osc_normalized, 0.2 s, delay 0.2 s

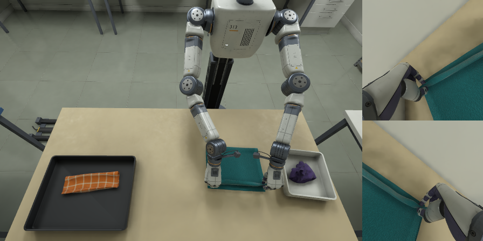R 761 -125 34, 0 0 -100, 100 -4 0, 0, tips 15 36 123, 17 54 124, 7 44 65, -10 42 57, -22 41 52. L 771 133 34, 0 0 -100, -100 4 0, 0, tips 16 -38 123, 16 -56 124, 7 -45 65, -10 -42 58, -22 -41 52. Base. Camera 1004 -307 992, -54 1 -84, -1 100 2

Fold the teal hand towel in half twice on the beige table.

[0.000, 0.000, 0.000, 0.000, 0.000, 0.000, 0.79, 0.000, -0.022, 0.004, -0.001, 0.013, 0.004, 0.002, 0.004, 0.010, 0.000, -0.001, 0.012, 0.000, 0.000, 0.000, 0.000, 0.000, 0.000, 0.000, 0.000, 0.000, 0.79, 0.001, 0.020, 0.004, -0.005, -0.020, 0.006, 0.005, 0.001, 0.011, 0.000, 0.000, 0.000, 0.000, 0.000, 0.000, 0.000, 0.000, 0.000]
